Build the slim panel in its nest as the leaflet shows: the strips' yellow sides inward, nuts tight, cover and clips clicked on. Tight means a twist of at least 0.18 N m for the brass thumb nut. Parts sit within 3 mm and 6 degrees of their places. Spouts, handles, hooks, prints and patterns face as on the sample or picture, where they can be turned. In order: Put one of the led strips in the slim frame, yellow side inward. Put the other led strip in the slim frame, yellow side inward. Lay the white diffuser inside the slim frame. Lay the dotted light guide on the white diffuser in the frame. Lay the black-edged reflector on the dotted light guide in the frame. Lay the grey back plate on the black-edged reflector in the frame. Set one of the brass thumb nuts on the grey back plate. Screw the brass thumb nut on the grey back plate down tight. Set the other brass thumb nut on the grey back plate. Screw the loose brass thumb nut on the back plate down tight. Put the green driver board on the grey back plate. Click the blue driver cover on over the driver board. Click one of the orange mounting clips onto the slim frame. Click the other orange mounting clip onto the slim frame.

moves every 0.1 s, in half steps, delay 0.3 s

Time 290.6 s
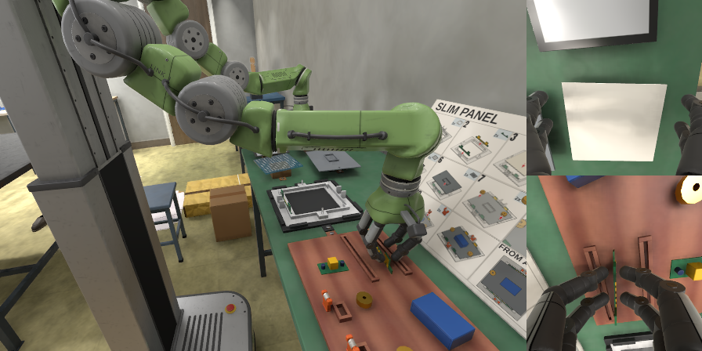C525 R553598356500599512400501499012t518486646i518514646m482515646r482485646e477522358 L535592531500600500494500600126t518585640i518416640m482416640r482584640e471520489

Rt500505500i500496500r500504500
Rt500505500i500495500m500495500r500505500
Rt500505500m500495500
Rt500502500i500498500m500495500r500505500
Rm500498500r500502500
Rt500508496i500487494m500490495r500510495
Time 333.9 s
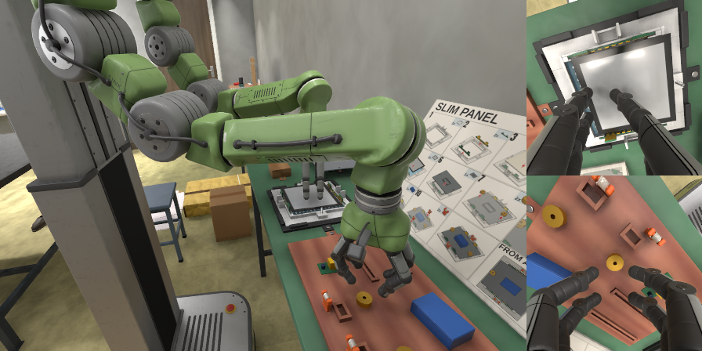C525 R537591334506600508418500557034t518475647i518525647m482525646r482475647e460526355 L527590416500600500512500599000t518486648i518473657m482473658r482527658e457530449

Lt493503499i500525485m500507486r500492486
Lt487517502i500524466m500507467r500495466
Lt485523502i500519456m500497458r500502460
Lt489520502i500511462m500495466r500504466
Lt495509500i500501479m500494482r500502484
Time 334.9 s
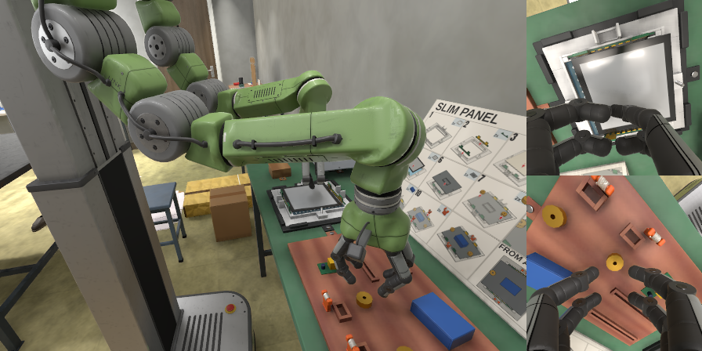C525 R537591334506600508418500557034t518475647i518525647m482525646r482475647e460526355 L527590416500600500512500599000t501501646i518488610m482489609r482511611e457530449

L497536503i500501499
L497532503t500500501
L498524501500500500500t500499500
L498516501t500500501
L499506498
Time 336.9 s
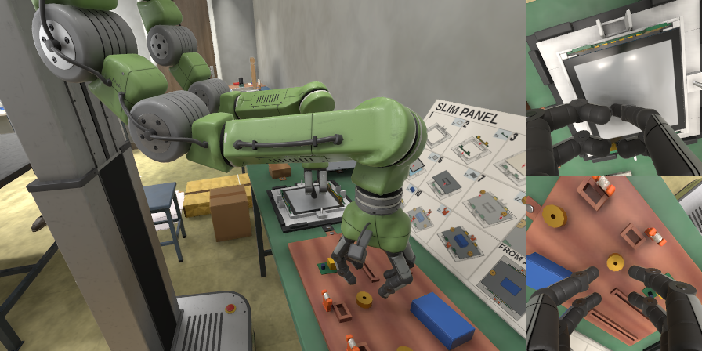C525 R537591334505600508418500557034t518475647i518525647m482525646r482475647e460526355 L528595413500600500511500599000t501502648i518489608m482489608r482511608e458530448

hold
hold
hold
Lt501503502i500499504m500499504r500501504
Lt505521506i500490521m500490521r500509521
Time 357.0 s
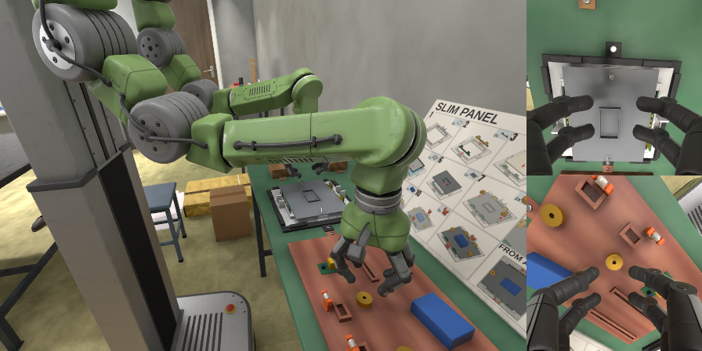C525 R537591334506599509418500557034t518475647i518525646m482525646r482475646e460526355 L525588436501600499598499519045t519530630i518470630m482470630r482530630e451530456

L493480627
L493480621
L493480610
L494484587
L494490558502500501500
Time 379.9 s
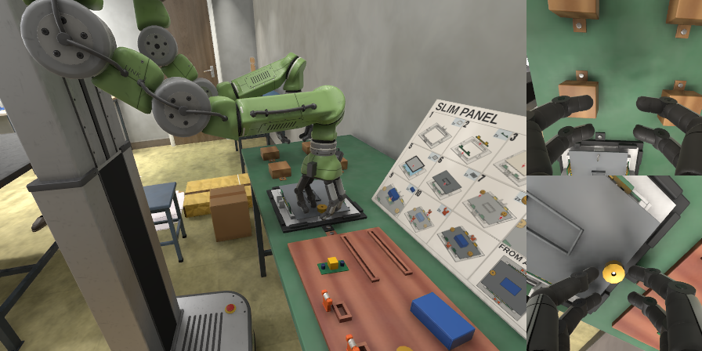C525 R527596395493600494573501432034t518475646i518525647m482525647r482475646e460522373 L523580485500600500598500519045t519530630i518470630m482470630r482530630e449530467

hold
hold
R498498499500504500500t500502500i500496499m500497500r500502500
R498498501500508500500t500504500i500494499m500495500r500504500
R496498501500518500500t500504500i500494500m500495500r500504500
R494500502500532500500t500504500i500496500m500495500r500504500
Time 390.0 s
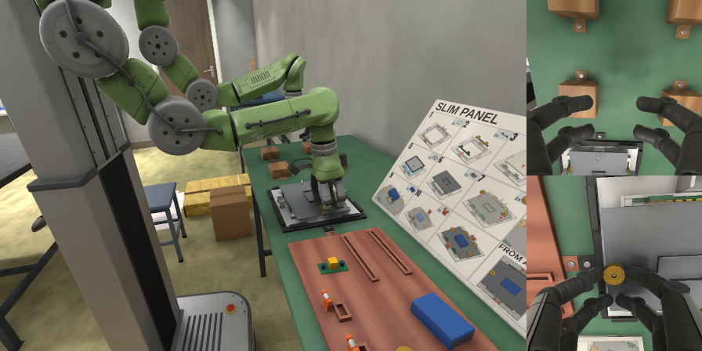C525 R534596398509600499495501600021t519481646i518519646m482509643r482491644e456530372 L523580485500600500598500519045t519530630i518470630m482470630r482530630e449530467

R488498487500616500500
R485498490500616500500
R483498492500614500500t500507498m500499500r500501499
R484498496500598500500
R489498497502574499500
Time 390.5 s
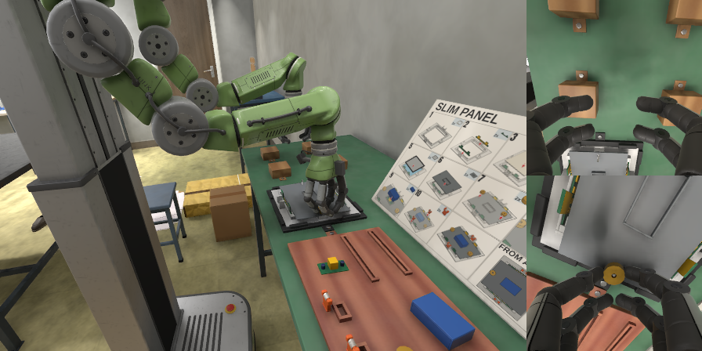C525 R532596395504600491585501553021t519482646i518519646m482509643r482491644e457530372 L523580485500600500598500519045t519530630i518470630m482470630r482530630e449530467

R493498498502542499500t500506498
Ri500490497m500501500r500499500
R498498499t500505499i500491498m500502501r500498501
Ri500492498
Rt500504498i500494498
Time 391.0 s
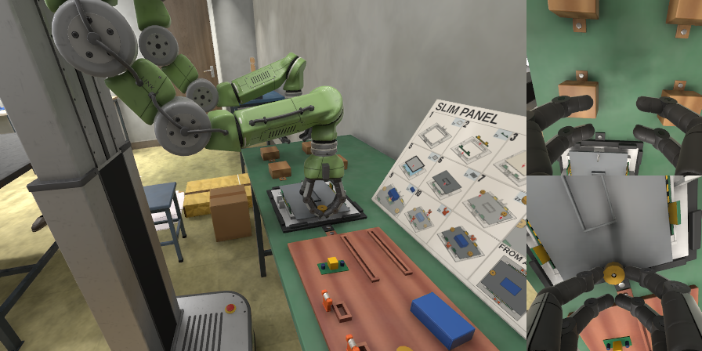C525 R530596394498600491599501489021t518482646i518519646m482508643r482492643e458531372 L523580485500600500598500519045t519530630i518470630m482470630r482530630e449530467

R498498499500494500500t500501499i500498499m500499500r500501500
R499498498500484500500t500500499i500500499m500499499r500501499
R504498499500462500500t500499500i500501499m500501499r500499499
R506496498500440500500t500498500i500501500m500502500r500498500
R509494502500416500500t500497500i500502500m500503500r500497500
R512494505500400500500t500495500i500505500m500508501r500492501
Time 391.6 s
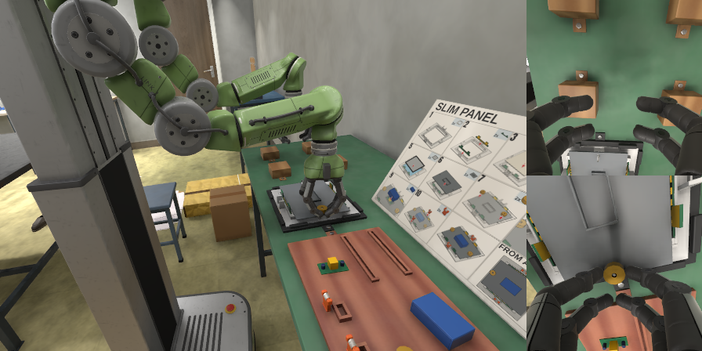C525 R530596394499600491600501498024t518480646i518520646m482509643r482491643e458530372 L523580485500600500598500519045t519530630i518470630m482470630r482530630e449530467

R512498507500390500500t500497500i500504500m500511502r500489502
R509498510500388500500m500511503r500489503
R507498510500388500500m500508502
R503500512500390500500t500499500r500496501
R500500515500390500500m500503501r500497501
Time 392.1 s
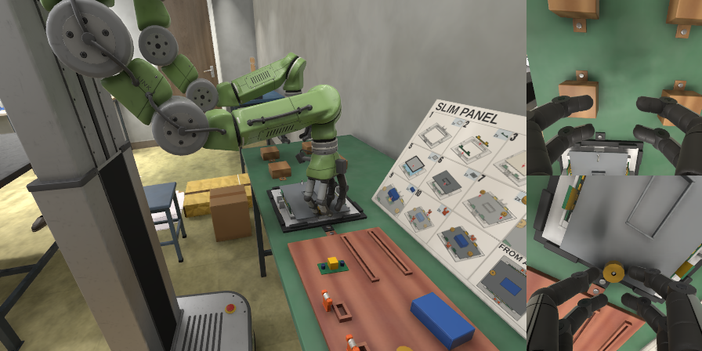C525 R533596395506600493568501573033t518476646i518525646m482518644r482482644e458530372 L523580485500600500598500519045t519530630i518470630m482470630r482530630e449530467

R498498515502388499500
R496498514500388500500
R493498510500390500500
R491498511500388500500
R486500510500388500500
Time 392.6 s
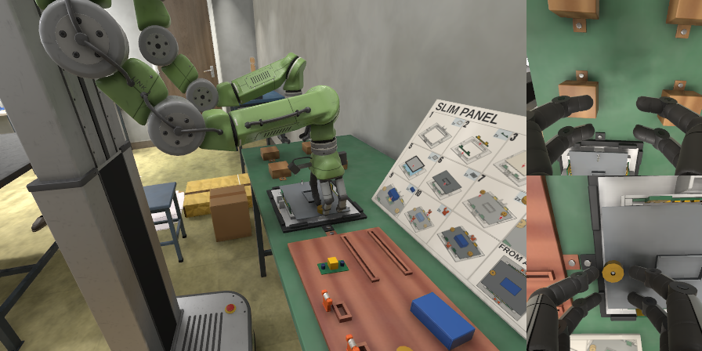C525 R534596399509600502473501596034t518475646i518525646m482525647r482475646e456530371 L523580485500600500598500519045t519530630i518470630m482470630r482530630e449530467

R485500506500388500500
R482500503500390500500
R484500501500388500500
R483502499500390500500
R486500496502406499500
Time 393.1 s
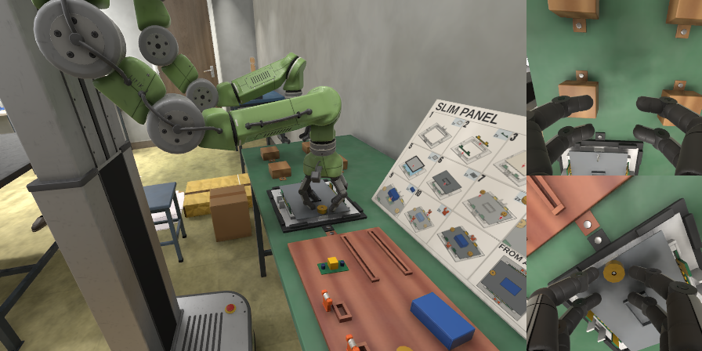C525 R532596402504600508407501537034t518475646i518525646m482525647r482475647e456529371 L523580485500600500598500519045t519530630i518470630m482470630r482530630e449530467

R488502495500428500500
R495500497500458500500
R498500499500484500500
hold
hold
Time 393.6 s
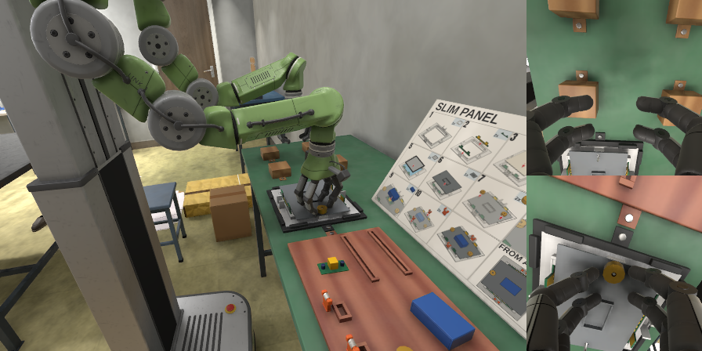C525 R528596402496600508415501448034t518475646i518525646m482525647r482475647e457527371 L523580485500600500598500519045t519530630i518470630m482470630r482530630e449530467

Rt500502500i500498500m500497500r500503500
R498498499500500500500t500504500i500496500m500495500r500505500
Rm500495500r500505500
Rt500504501i500496501m500495500r500505500
Rt500504501i500496501m500495500r500505500
Rt500504500i500495500m500495500r500505500
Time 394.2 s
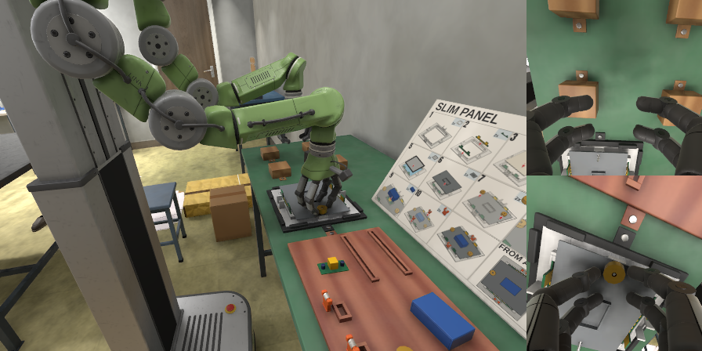C525 R528596402496600508416501445029t518477646i518523646m482522647r482478647e458527371 L523580485500600500598500519045t519530630i518470630m482470630r482530630e449530467

Rt500501500i500499500m500495500r500505500
Rm500495500r500505500
Rm500495500r500505500
Ri500499499m500495500r500505500
Rm500495500r500505500
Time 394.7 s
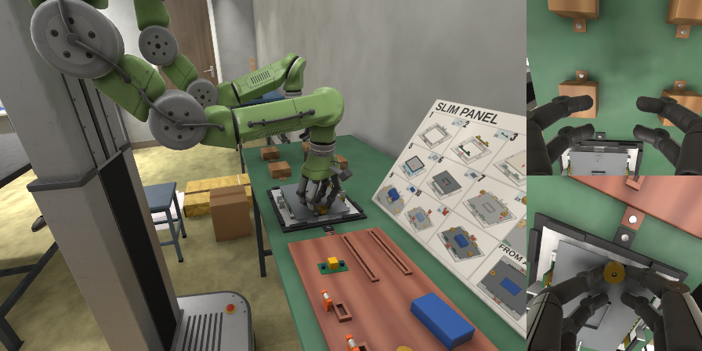C525 R528596402496600508416501445024t518480647i518520647m482515647r482485647e458527371 L523580485500600500598500519045t519530630i518470630m482470630r482530630e449530467

Rm500494500r500505500
Rm500494500r500505500
Rt500508497i500490497m500491496r500509496
Rt500521491i500471487m500475484r500525484
R498500501500504500500t500532483i500457475m500462470r500538470
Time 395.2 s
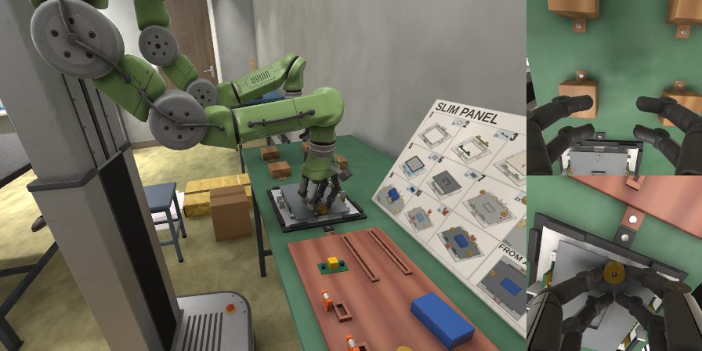C525 R528596402496600508416501445024t518480647i518521647m482507647r482492647e458527371 L523580485500600500598500519045t519530630i518470630m482470630r482530630e449530467

R501498502500524500500t500534480i500455470m500460466r500540466
R503498503500546500500m500460467r500540468
R505498503500556500500
R505498503500558500500t501533481
R504498501500558500500
R506496500499558498500
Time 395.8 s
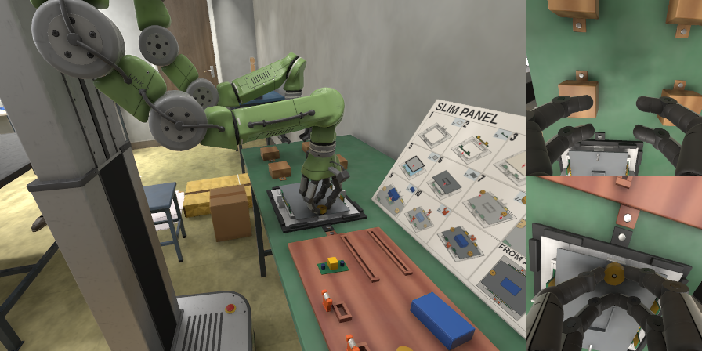C525 R529597402497600509408501460018t518483646i518518646m482504645r482495645e457528371 L523580485500600500598500519045t519530630i518470630m482470630r482530630e449530467

R506498500499560498500
R506498498500556500500
R504496499502536499500
hold
hold
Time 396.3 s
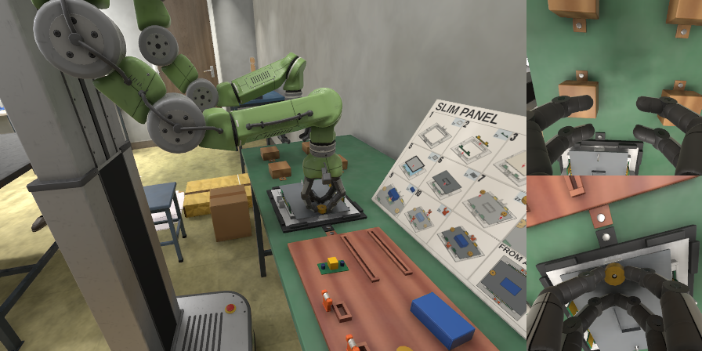C525 R530597402501600509400501506018t518484646i518518646m482504645r482495645e457529371 L523580485500600500598500519045t519530630i518470630m482470630r482530630e449530467

R498498501
R498498501500502500500
R500498500500514500500
R502498499500524500500
R501498498500530500500
R501498498500532500500
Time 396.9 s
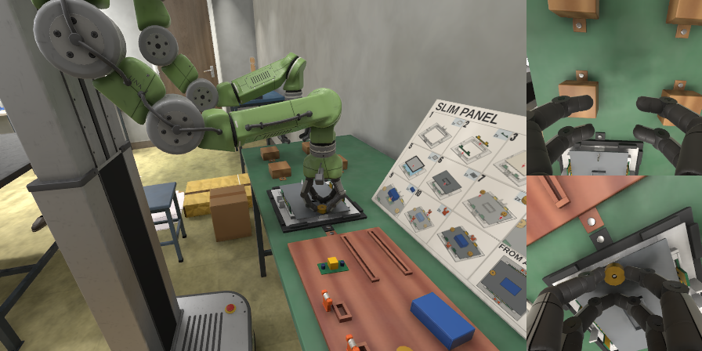C525 R531597402503600509404501527018t518484646i518518646m482504645r482495645e456529371 L523580485500600500598500519045t519530630i518470630m482470630r482530630e449530467

R501498498498532501500
R501498498498528501500
R501498498499518498500
hold
hold
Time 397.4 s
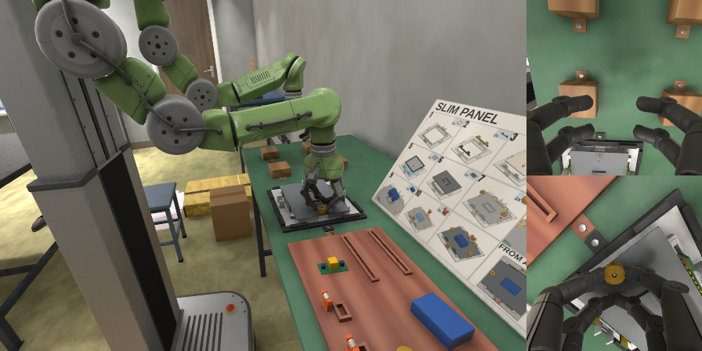C525 R532597402505600508412501547018t517484646i518518646m482504645r482495645e456529371 L523580485500600500598500519045t519530630i518470630m482470630r482530630e449530467

R500498500500502500500t501525487i500464480m500468477r500532478
Rt500509497i500486495m500488494r500512494
Rt500499500i500500501m500500501r500500501
Ri500501500m500501500r500499500
Rt501498500i500501500m500501500r500499500
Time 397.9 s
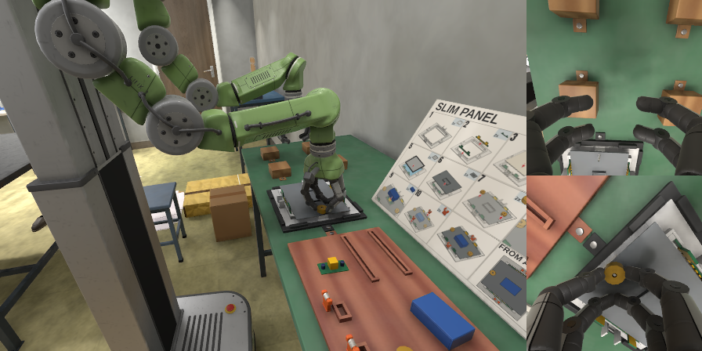C525 R532597402506600507417501555018t517484646i518518646m482504645r482495645e456529371 L523580485500600500598500519045t519530630i518470630m482470630r482530630e449530467

Rt501498500i500501500m500501499r500499499
R498498499t501494500i500504500m500506500r500493500
R498494499t501492500i500509499m500516500r500484500
R498478499t501495500i500508500m500516501r500485501
R497460490t500499500i500503500r500489501
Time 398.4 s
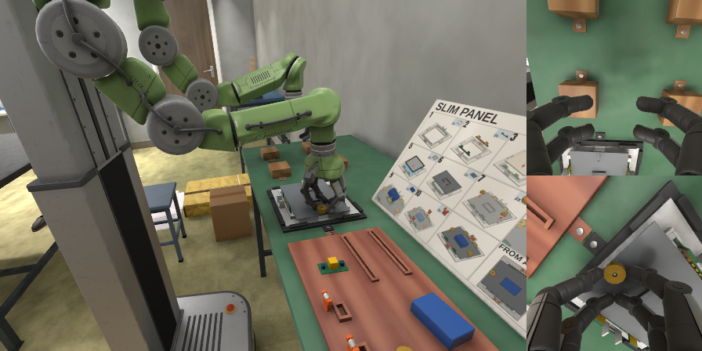C525 R533596402506600507417501556025t517480646i518521647m482507646r482492646e456529371 L523580485500600500598500519045t519530630i518470630m482470630r482530630e449530467

R502458458t500501500i500498500m500506500
R508466421500502500500r500497500
R510482391i500497500
R512492378
R511498374501502502500
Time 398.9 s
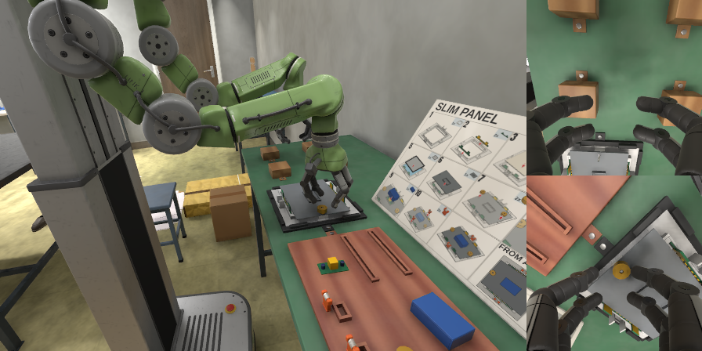C525 R533589396506600507417501556037t518475646i518527646m482524647r482476647e455529370 L523580485500600500598500519045t519530630i518470630m482470630r482530630e449530467

R513500373
R513500373
R513498373
R513498373
R513498373
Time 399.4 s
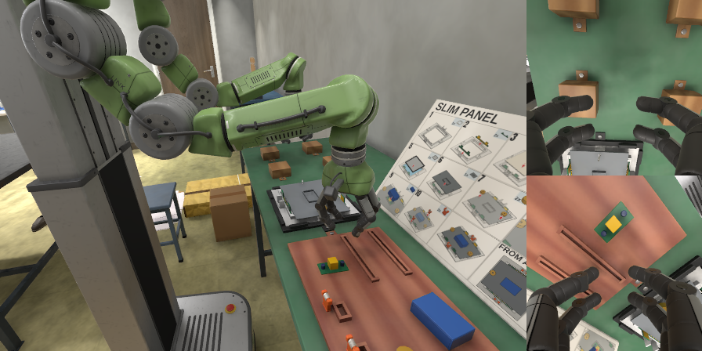C525 R537588364506599509418500558034t518475646i518525646m482525646r482475646e456528363 L523580485500600500598500519045t519530630i518470630m482470630r482530630e449530467

R514498375498502501500
R514498375
R513498382
R511500395499502498500
R506512427
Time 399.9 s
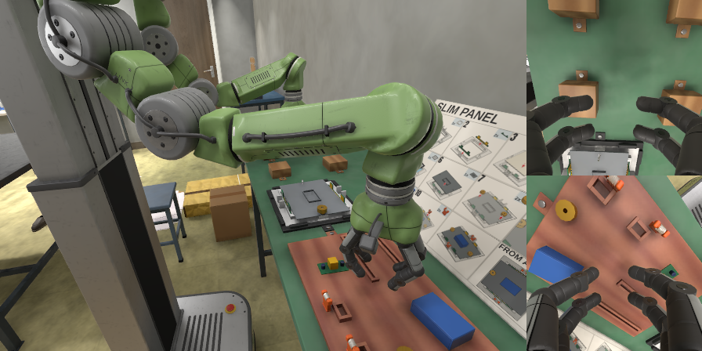C525 R541587330506599509419500558034t518475646i518525646m482525646r482475646e464525354 L523580485500600500598500519045t519530630i518470630m482470630r482530630e449530467

R501522462
R499516488498500501500
R498504499
hold
hold
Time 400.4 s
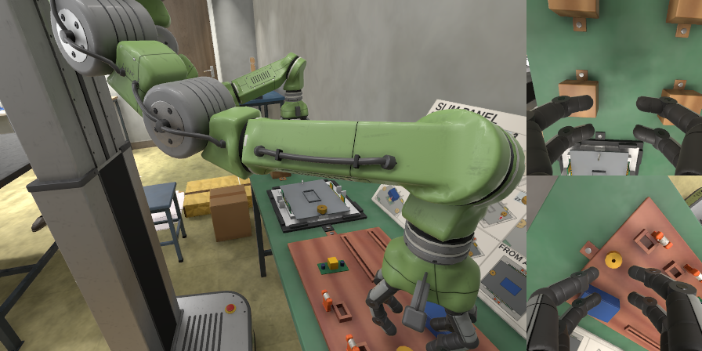C525 R543590310506599509419499559034t518475646i518525646m482525646r482475646e472521343 L523580485500600500598500519045t519530630i518470630m482470630r482530630e449530467

hold
hold
hold
R499498502
hold
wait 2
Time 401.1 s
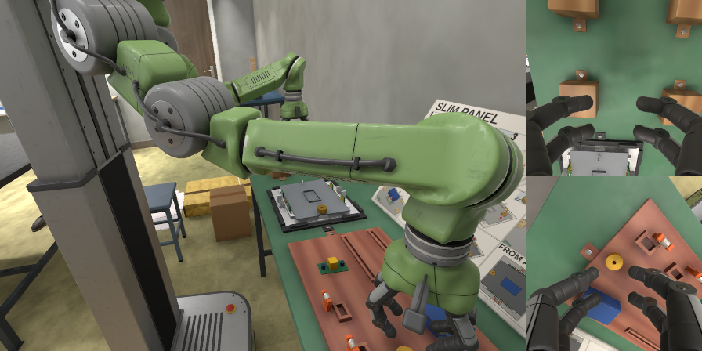C525 R543591310506599508419500559034t518475646i518525646m482525646r482475646e472521343 L523580485500600500598500519045t519530630i518470630m482470630r482530630e449530467

R496518501500498500500
R496536501
R497542503499498498500
R499536502
R498522501
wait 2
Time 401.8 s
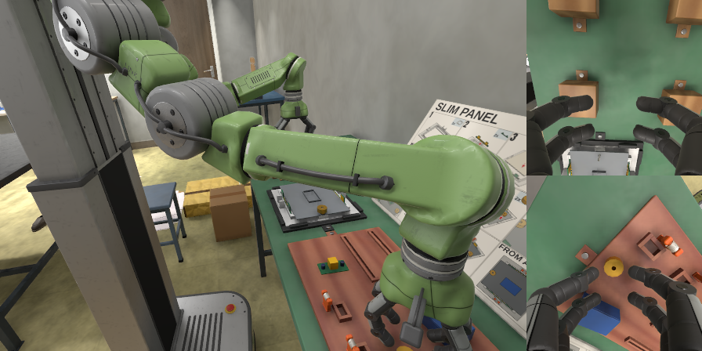C525 R543597310506599508418500558034t518475646i518525646m482525646r482475646e473521342 L523580485500600500598500519045t519530630i518470630m482470630r482530630e449530467

hold
Rt500502500i500498500m500498500r500502500
Rt500504500i500495500m500496500r500504500
Rt500504500m500496500r500504500
Rt500504500i500495500m500496500r500504500
Rt500504500i500496500m500496500r500504500
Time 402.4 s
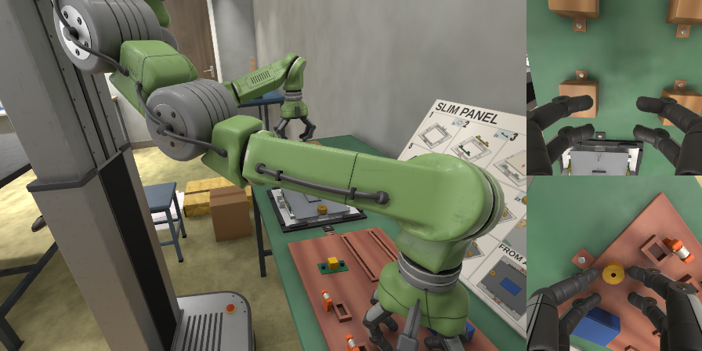C525 R543600310506599508418500558032t518476646i518524646m482524646r482476646e473522342 L523580485500600500598500519045t519530630i518470630m482470630r482530630e449530467

Rt501500500i500499500m500499500r500501500
Rt500512495i500481492m500482493r500518493
Rt500524489i500466482m500467483r500533483
Rt500529484i500460475m500463477r500537477
R498494501t500527486i500464479m500478486r500522486
R499478502t500525488i500466482m500480489r500520489
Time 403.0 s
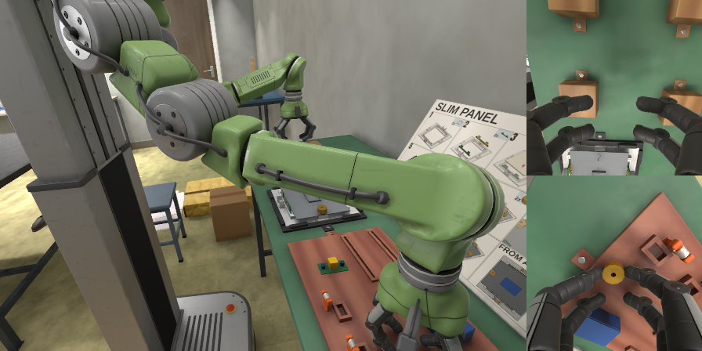C525 R543600310506599508418500558022t519480646i518518646m482516645r482484645e473522342 L523580485500600500598500519045t519530630i518470630m482470630r482530630e449530467

R499462502500498500500t500523490i500467484m500482491r500518491
R496454509500490500500t500522491i500469485m500484492r500517492
R494458523500478500500t500520491i500470485m500485492r500515492
R490470553500458500500t500518493i500472487m500487494r500513494
R484484582501440502500t500516494i500475489m500490495r500510495
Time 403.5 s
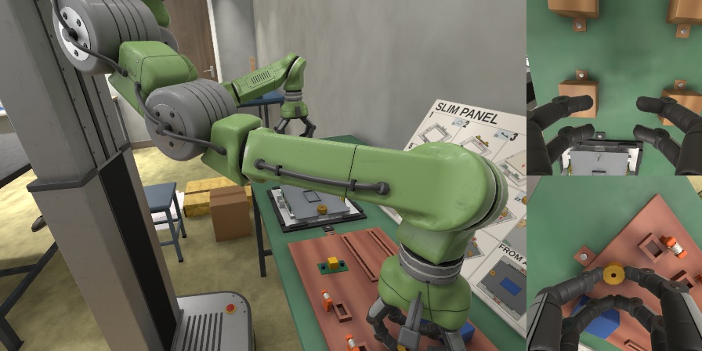C525 R543596310506599508418501557019t518482645i518517646m482505641r482495641e472522343 L523580485500600500598500519045t519530630i518470630m482470630r482530630e449530467

R482494601501428502500t500514495i500477491m500492497r500508497
R482494609500422500500t500513495i500480492m500494497r500506497
R479496614500420500500t500512495i500482493m500496498r500504498
R479496614500420500500t500511496i500485494m500498499r500502499
R479496612502420501500t500510497i501486495m500499500r500501500
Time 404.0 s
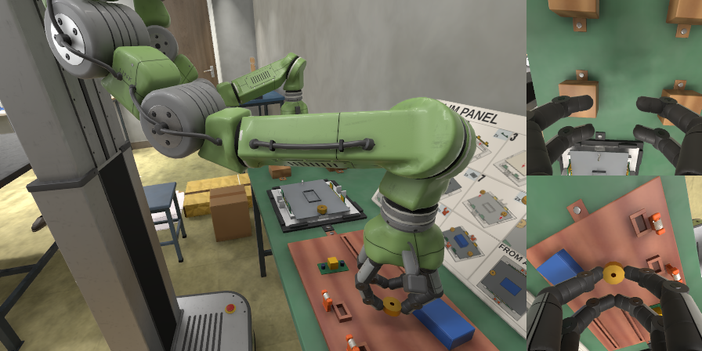C525 R540590326502600510402500519020t518482646i518517646m482506642r482494642e467523350 L523580485500600500598500519045t519530630i518470630m482470630r482530630e449530467

R480496612502420501500m500499500r500501500
R480496612502418499500t500510497i501487496r500501500
R479496614502420499500t500509497i501488496m500500499r500500499
R479496614500420500500t500508498i501490497m500502501r500498501
R480496612501420502500t500506498i501491497m500503501r500497501
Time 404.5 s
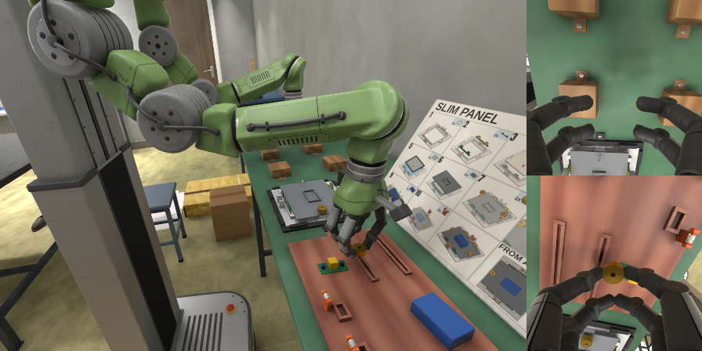C525 R535589356495600508415500447020t518481647i518517646m482507643r482493643e461524360 L523580485500600500598500519045t519530630i518470630m482470630r482530630e449530467

R480496612502420501500i501492498m500503502r500497502
R480496612502422501500t500505498i501493498m500503501r500497501
R479496612502422499500i501493498m500503501r500497501
R479494612502420499500i501494498m500503501r500497501
R479496612502420499500i501493497m500501500r500499500
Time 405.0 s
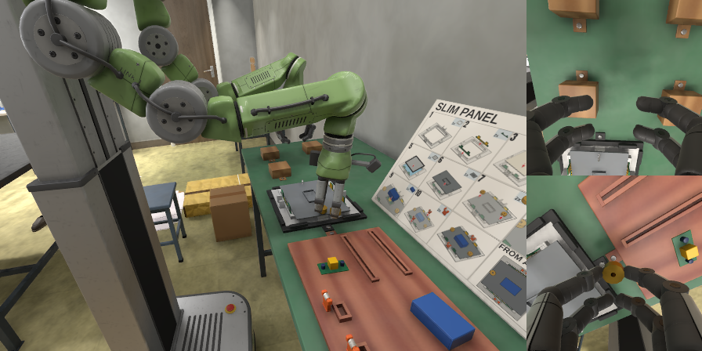C525 R530588383490600502466499406021t518481647i518518646m482509643r482491643e460523369 L523580485500600500598500519045t519530630i518470630m482470630r482530630e449530467

R481494614502420501500t500507498i501490497m500498499r500502499
R480496612502422501500t500507497i501489496m500496498r500504498
R481496606502424499500t500509497i501487496m500495498r500505498
R481502587502436499500i501487496
R488506566502450499500i501486495m500497499r500503499
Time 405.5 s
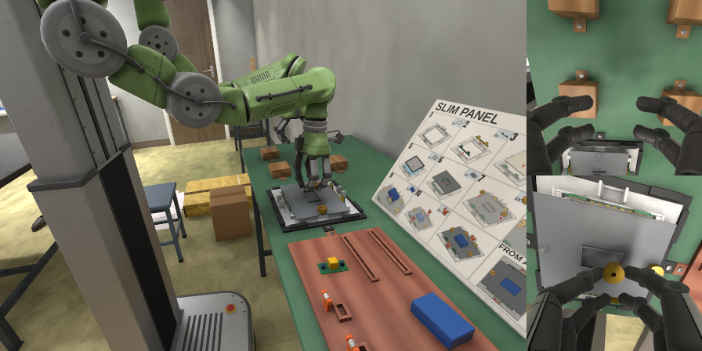C525 R524588416491599495545499411021t518481647i518518647m482512644r482488644e464520381 L523580485500600500598500519045t519530630i518470630m482470630r482530630e449530467

R492516536502470501500i501487495
R496520514502488499500t500508497i501488496m500500501r500500501
R498516499502496499500i501489496m500501500r500499500
Rt500507498i501490497m500502501r500498501
Rt500506498i501491497m500503501r500497501 L498498499
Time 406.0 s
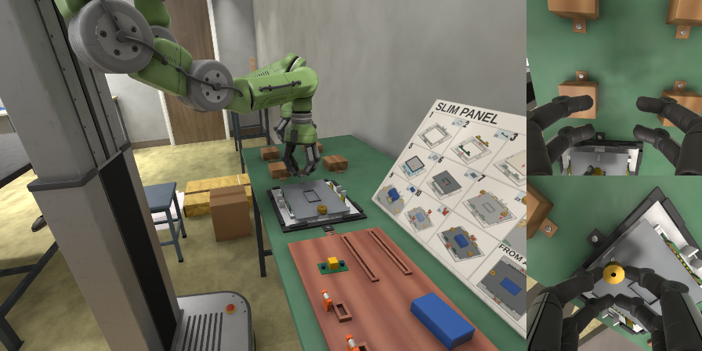C525 R521589437494599491584500446021t518481646i518518647m482507643r482493643e467516392 L523580485500600500598500519045t519530630i518470630m482470630r482530630e449530467

R499498498502502499500i501492497
Ri501492497
Ri501491497
Rt500507498i502490497m500499500r500501500
Ri502489496m500498499r500502499
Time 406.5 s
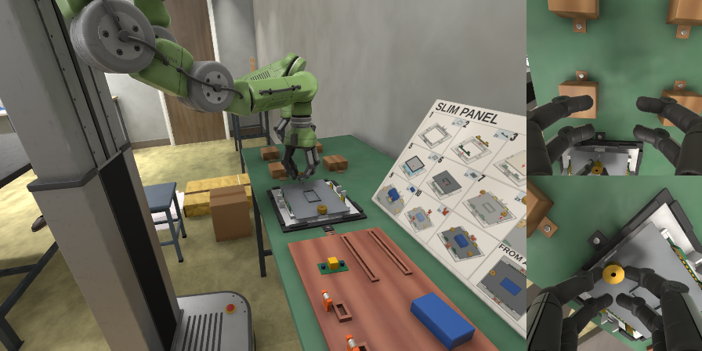C525 R521591437494599492585500447021t518481647i518518647m482510644r482490644e467517392 L523580485500600500598500519045t519530630i518470630m482470630r482530630e449530467

R499498496i502489496
Ri502490497m500500499r500500499
Ri502491497m500501500r500499500
Rt500506498i502491498
Rt500507497i502490497
Ri502489496m500499500r500501500
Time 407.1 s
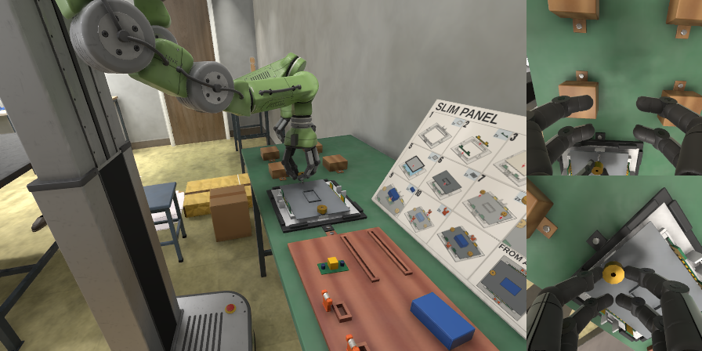C525 R521591437494600492584501446021t518481647i518518646m482509643r482491643e467517392 L523580485500600500598500519045t519530630i518470630m482470630r482530630e449530467

R499500496500486500500i502489496
R503500495500464500500t500508497i502487495m500498499r500502499
R505500494500450500500t500510497i502486495m500496499r500504499
R505498494500444500500i502485495
R503502495500456500500t500511496i502485495m500497499r500503499
